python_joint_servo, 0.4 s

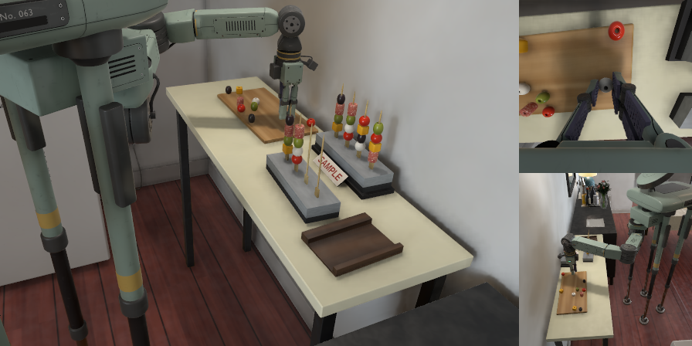R joints -47 100 84 98 80 94 -21, 743 -23 66, 0 0 -100, -51 -86 0, 22. Torso joints 596. Base. Camera -249 -710 598, 67 52 -53, 63 -78 4
arm.servo_j([-0.822, 1.740, 1.472, 1.707, 1.390, 1.644, -0.361])
arm.gripper.move(0.022)
torso.move(0.596)
base.move(0.000, 0.000, 0.000)

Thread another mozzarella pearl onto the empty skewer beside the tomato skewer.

arm.servo_j([-0.804, 1.862, 1.345, 1.705, 1.246, 1.747, -0.425])
